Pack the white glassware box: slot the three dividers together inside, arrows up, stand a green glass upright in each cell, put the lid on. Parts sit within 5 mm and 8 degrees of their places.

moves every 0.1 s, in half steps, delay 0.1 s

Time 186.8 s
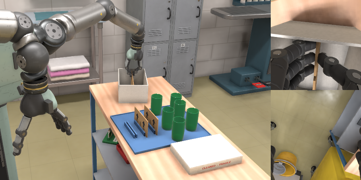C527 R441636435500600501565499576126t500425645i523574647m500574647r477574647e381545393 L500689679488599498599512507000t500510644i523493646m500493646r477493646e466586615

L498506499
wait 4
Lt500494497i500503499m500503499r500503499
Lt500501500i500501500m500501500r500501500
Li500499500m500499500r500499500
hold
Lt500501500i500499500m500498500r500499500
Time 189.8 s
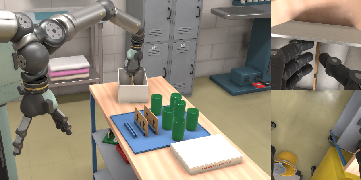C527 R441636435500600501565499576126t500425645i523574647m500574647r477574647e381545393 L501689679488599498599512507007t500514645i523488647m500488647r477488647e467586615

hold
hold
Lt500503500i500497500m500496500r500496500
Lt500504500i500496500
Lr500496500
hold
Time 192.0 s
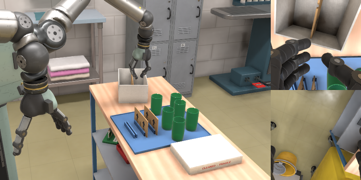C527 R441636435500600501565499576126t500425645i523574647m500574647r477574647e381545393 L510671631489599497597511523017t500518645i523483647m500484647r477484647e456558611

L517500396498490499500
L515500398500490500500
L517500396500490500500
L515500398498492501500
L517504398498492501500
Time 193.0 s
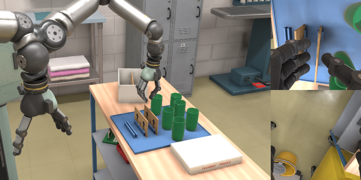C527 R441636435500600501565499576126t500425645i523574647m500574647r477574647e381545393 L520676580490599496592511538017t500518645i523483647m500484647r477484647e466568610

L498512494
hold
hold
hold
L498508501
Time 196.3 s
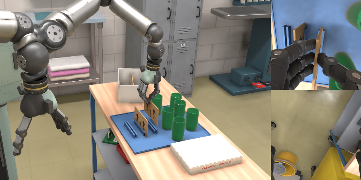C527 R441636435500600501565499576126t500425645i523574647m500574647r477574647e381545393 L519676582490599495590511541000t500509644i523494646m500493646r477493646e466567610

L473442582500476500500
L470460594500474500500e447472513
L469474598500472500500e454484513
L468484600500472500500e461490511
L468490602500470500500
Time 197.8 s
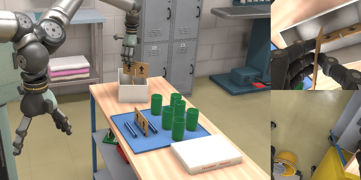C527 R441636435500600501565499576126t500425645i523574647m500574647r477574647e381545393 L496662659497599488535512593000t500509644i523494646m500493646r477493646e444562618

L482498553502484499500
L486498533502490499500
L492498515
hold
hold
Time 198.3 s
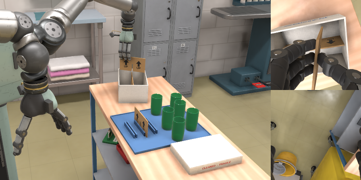C527 R441636435500600501565499576126t500425645i523574647m500574647r477574647e381545393 L492662672498599489522511597000t500509644i523494646m500493646r477493646e448567619

hold
hold
L498508501496500501500
L496518501494498502500
L498522501496498501500
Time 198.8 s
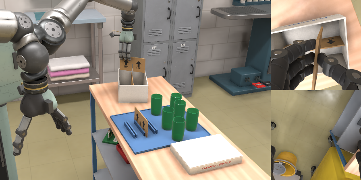C527 R441636435500600501565499576126t500425645i523574647m500574647r477574647e381545393 L492663672498599488522512597000t500509644i523494646m500493646r477493646e449567619

L498518499498496501500
L495514495500484500500
L493510491500470500500
L495508489499466498500
L497508488499468498500
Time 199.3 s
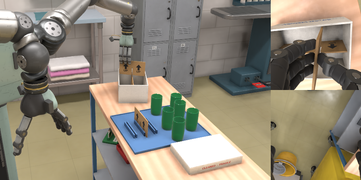C527 R441636435500600501565499576126t500425645i523574647m500574647r477574647e381545393 L492668671499599485510515598000t500509644i523494646m500493646r477493646e448571620

L497512490500478500500
L496514495500488500500
L499514498
L498510501
L498506499500500500500
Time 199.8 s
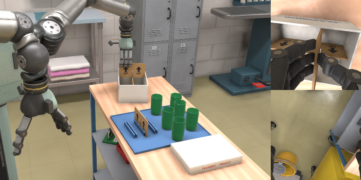C527 R441636435500600501565499576126t500425645i523574647m500574647r477574647e381545393 L492672669502599485493515599000t500509644i523494646m500493646r477493646e444574622

L496504499
L496506499
L498506499
L499508498
L500508500
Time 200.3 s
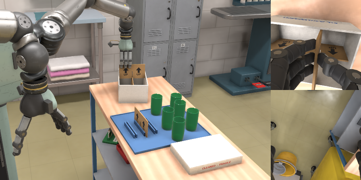C527 R441636435500600501565499576126t500425645i523574647m500574647r477574647e381545393 L491673669502599485493515599000t500509644i523494646m500494646r477493646e444575623

L500508500
hold
hold
hold
L499512498501500504500
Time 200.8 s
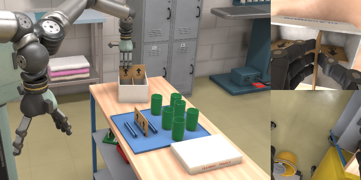C527 R441636435500600501565499576126t500425645i523574647m500574647r477574647e381545393 L491674669502599485492515599000t500509644i523494646m500494646r477494646e444575623

L501522498502502506500
L502530499i500515493m500514494
L502532499
L500532500
L499534498
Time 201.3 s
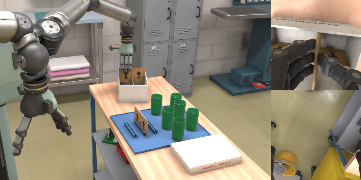C527 R441636435500600501565499576126t500425645i523574647m500574647r477574647e381545393 L492680669500599486493514599000t500509644i523493647m500494646r477494646e447579623

L499534498
L499534498
L500532500
L502528499
L499524498
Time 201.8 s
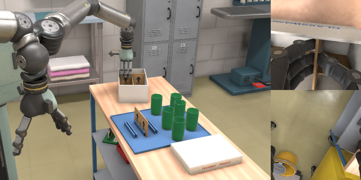C527 R441636435500600501565499576126t500425645i523574647m500574647r477574647e381545393 L492688669500599486493514599000t500509644i523493647m500494646r477494646e448584623

L499520498
L499518498
L499516498
hold
L498510499
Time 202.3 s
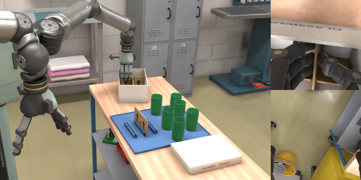C527 R441636435500600501565499576126t500425645i523574647m500574647r477574647e381545393 L492692669500599486493514599000t500509644i523493647m500494646r477494646e448586623

hold
hold
L498500501500500500500
hold
hold
hold
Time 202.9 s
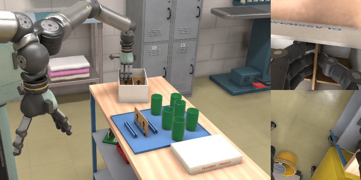C527 R441636435500600501565499576126t500425645i523574647m500574647r477574647e381545393 L492692669500599486492514599000t500509644i523493647m500493646r477493646e448586623

L498498499
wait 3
Li500516492m500514493r500512495
Lt500487494i500508496m500507497r500506498
Lt500500499i500501500m500501500r500501500
Lt500501500i500499500m500499500r500499500
hold
Lt500500499i500499500m500499500r500499500
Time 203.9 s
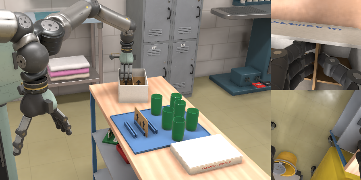C527 R441636435500600501565499576126t500425645i523574647m500574647r477574647e381545393 L492692669500599486493514599001t500511644i523492647m500492647r477492646e448586623

Li500499500m500499500r500499500
Lt500502500i500497500m500497500r500497500
Lt500502500
hold
Li500498500m500498500
L498492499r500499500
L498484499t500500501r500499500
L498462494500502500500t500501501r500499500
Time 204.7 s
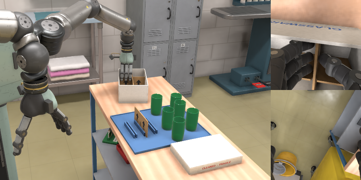C527 R441636435500600501565499576126t500425645i523574647m500574647r477574647e381545393 L492691669500599486493514599007t500513644i523488647m500488647r477489646e448586623

L500432485500506500500
L502420464500514500500
L506426438500522500500
L510446416500530500500
L515466406499534498500
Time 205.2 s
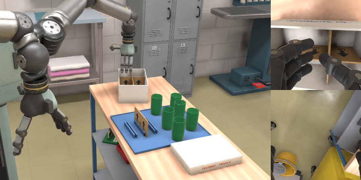C527 R441636435500600501565499576126t500425645i523574647m500574647r477574647e381545393 L493675662498599487503513599008t500514645i523488647m500488647r477488646e443572622

L516484402498536499500
L514494403498536501500
L514500403500536500500
L514500401499538498500e501494498
L514498401499538498500
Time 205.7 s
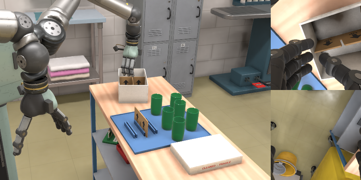C527 R441636435500600501565499576126t500425645i523574647m500574647r477574647e381545393 L498671636494599489535513593008t500514645i523488647m500488647r477488646e439563620

L514498401498536499500
L514500401498536499500
L516500400499536498500
L514500401499536498500
L514500403499536498500
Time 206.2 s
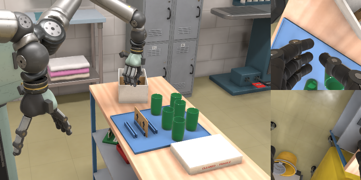C527 R441636435500600501565499576126t500425645i523574647m500574647r477574647e381545393 L503671608492599491565512575008t500514645i523488647m500488647r477488646e443562618

L514502403498536501500
L512506403498536501500
L512514409499534498500
L510522423499528498500e549538490
L507526444499520498500
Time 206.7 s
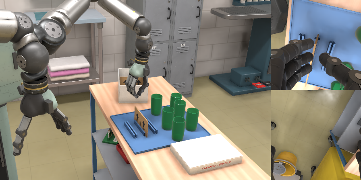C527 R441636435500600501565499576126t500425645i523574647m500574647r477574647e381545393 L507673583490599494587511549008t500514645i523488647m500488647r477488646e455567616

L502524470499512498500
L499516488
L497506497
hold
hold
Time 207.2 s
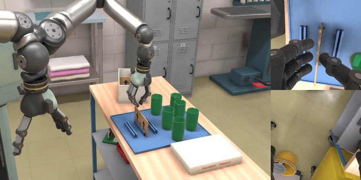C527 R441636435500600501565499576126t500425645i523574647m500574647r477574647e381545393 L509679574491599495591511539008t500514645i523488647m500488647r477488646e461572614

L498508501t500501500i500498500m500498500r500498500
L498518501t500504500i500496500m500496500r500496500
L498528501500502500500m500496500r500496500
L498536501
L498534501
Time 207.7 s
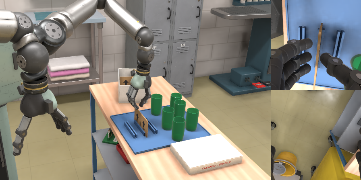C527 R441636435500600501565499576126t500425645i523574647m500574647r477574647e381545393 L509683574491599495591511539014t500517645i523485647m500485647r477485646e463573614

L498528499
L498520501
L498510499
hold
L496500499
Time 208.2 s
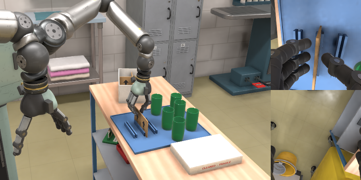C527 R441636435500600501565499576126t500425645i523574647m500574647r477574647e381545393 L509690574490599495592511539016t500518645i523484647m500484647r477484646e466576613

hold
L498498501
Lt500498500i500503500m500502500r500501500
Lt500495500i500506500m500505500r500505500
Lt500495500m500505500
Lt500495500i500506500m500506500r500505500
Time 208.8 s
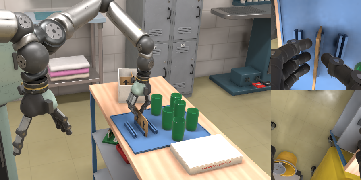C527 R441636435500600501565499576126t500425645i523574647m500574647r477574647e381545393 L509690574490599495592511539013t500517645i523486647m500485647r477485647e466576613

Lt500495500i500506500m500506500r500505500
Lt500495500i500506500m500506500r500505500
Lt500495500i500505499m500506500r500505500
Lt500499500i500502499m500501500r500502500
Lt500490495i500507497m500505497r500504498
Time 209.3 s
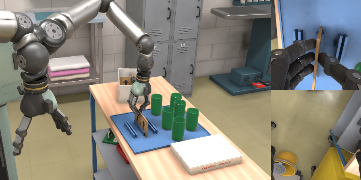C527 R441636435500600501565499576126t500425645i523574647m500574647r477574647e381545393 L509690574490599495592511539001t500511646i523493648m500493648r477492647e466576613

Lt500480489i500512494m500510494r500509495
L498496501t500473483i500516492m500514492r500513493
L498486501t500475484m500514493
L496474501t500475485
L496454501
L497436505500498500500
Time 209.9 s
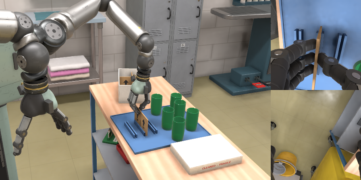C527 R441636435500600501565499576126t500425645i523574647m500574647r477574647e381545393 L509688575490599495592511539000t500509644i523494647m500494646r477493646e465575614

L495422520500492500500
L490416538498486501500e451462512
L486424560498480501500e442462514
L482440578500474500500e441466510
L482456590501468502500
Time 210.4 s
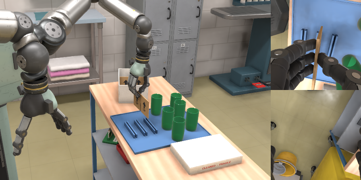C527 R441636435500600501565499576126t500425645i523574647m500574647r477574647e381545393 L507668582491599493587511547000t500509644i523494647m500494646r477493646e453565616

L481470595501468502500
L482480599500468500500
L478490600500466500500
L478496600502466499500
L478498600502466499500
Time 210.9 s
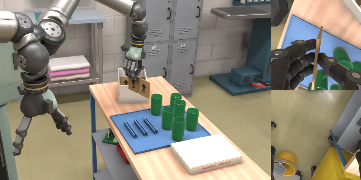C527 R441636435500600501565499576126t500425645i523574647m500574647r477574647e381545393 L502661608493599490569512572000t500509644i523494647m500494646r477493646e439559618

L479498602500466500500
L479500602500466500500
L478500600502466499500
L479500595502468499500
L482500586502470499500e505520509
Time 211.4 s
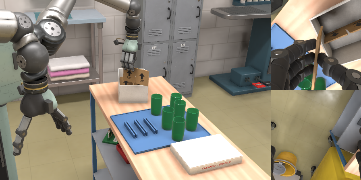C527 R441636435500600501565499576126t500425645i523574647m500574647r477574647e381545393 L497661636496599488542512590000t500509644i523494647m500494646r477493646e434560619

L484500571502476499500
L489500549500484500500
L492498531500488500500
L494498514
hold
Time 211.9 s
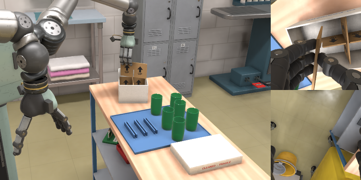C527 R441636435500600501565499576126t500425645i523574647m500574647r477574647e381545393 L494662653498599488523512596000t500509644i523494647m500494646r477493646e436563620

hold
L498506501500498500500
L498518501
L498522501500498500500
L496520499500494500500
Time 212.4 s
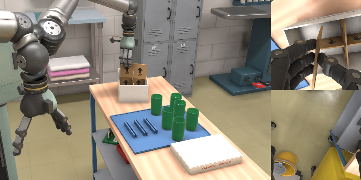C527 R441636435500600501565499576126t500425645i523574647m500574647r477574647e381545393 L494665653498599488521512597000t500509644i523494647m500494646r477493646e436565621

L496514495500484500500
L495510491500472500500
L495508489500466500500
L495508489500466500500
L497512490500476500500
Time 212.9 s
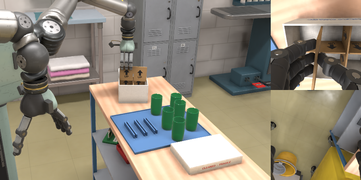C527 R441636435500600501565499576126t500425645i523574647m500574647r477574647e381545393 L493669651500599487500513599000t500509644i523494647m500494646r477493646e434568623

L497514497500488500500
L498514499
L498514501
L498516499
L498514499
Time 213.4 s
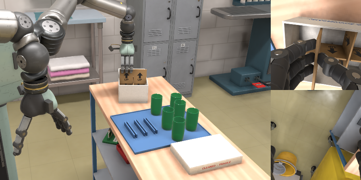C527 R441636435500600501565499576126t500425645i523574647m500574647r477574647e381545393 L493673651501599487492513599000t500509644i523494647m500494646r477493646e432571624

hold
L500504500
hold
hold
L502514499501500502500
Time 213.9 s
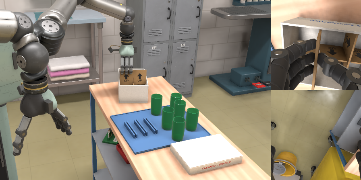C527 R441636435500600501565499576126t500425645i523574647m500574647r477574647e381545393 L493674651501599487492513599000t500509644i523494647m500494646r477493645e432572624

L502524499501502504500
L502530499501502504500
L502530499
L500532500
L500532500
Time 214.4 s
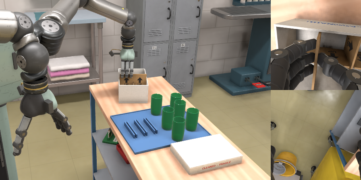C527 R441636435500600501565499576126t500425645i523574647m500574647r477574647e381545393 L493680651499599488492512599000t500509644i523494647m500494646r477493645e435575625

L500532500
L500532500
L499530498
L499528498t500476486i500516492r500512495
L500524500
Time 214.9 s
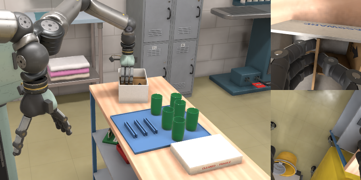C527 R441636435500600501565499576126t500425645i523574647m500574647r477574647e381545393 L493688651499599488492512599000t500509644i523494647m500494646r477493645e437579625

L500520500
L500516500
L498514499
L498510499
hold
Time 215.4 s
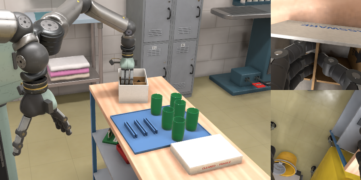C527 R441636435500600501565499576126t500425645i523574647m500574647r477574647e381545393 L494692651500599488492512599000t500509644i523494647m500494646r477493646e438581625

hold
L499500502500500500500
hold
hold
hold
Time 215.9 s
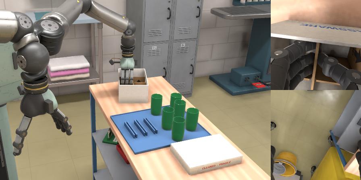C527 R441636435500600501565499576126t500425645i523574647m500574647r477574647e381545393 L494692651500599488492512599000t500509644i523494647m500494646r477493646e438581625

L498498499
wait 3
Lt500477487
Lt500489495i500508497m500507498r500506498
Lt500501500i500500501m500500501r500500501
Li500499500m500499500r500499500
hold
Lt500500499i500499499m500499499r500499499
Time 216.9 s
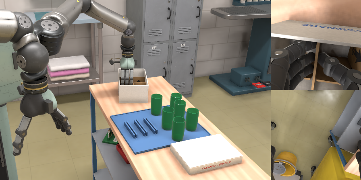C527 R441636435500600501565499576126t500425645i523574647m500574647r477574647e381545393 L494692651500599488492512599001t500511645i523493647m500492647r477492646e438581625

Lt500501499i500498499m500498499r500498499
Lt500502500i500497500m500497500r500497500
Lt500502500i500498500m500498500
L498492499r500499500
L498482499i500497500m500498500r500499500
L502458493501498502500r500499501
L509428487501494502500
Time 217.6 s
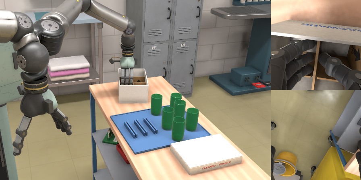C527 R441636435500600501565499576126t500425645i523574647m500574647r477574647e381545393 L494689651499599488492512599007t500513644i523489647m500489646r477489646e437580625

L523418471500486500500t500501501
L538428450499478498500
L551448432499470498500
L560470425500466500500
L567486419500464500500
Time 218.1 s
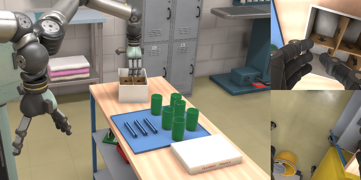C527 R441636435500600501565499576126t500425645i523574647m500574647r477574647e381545393 L504672638502599489473511596009t500515645i523487647m500488646r477488647e436573624

L566496417499464498500
L564500418499464498500e542516493
L564500416499462498500e549512488
L562502418499462498500e553520487
L564504418499462498500e558532486
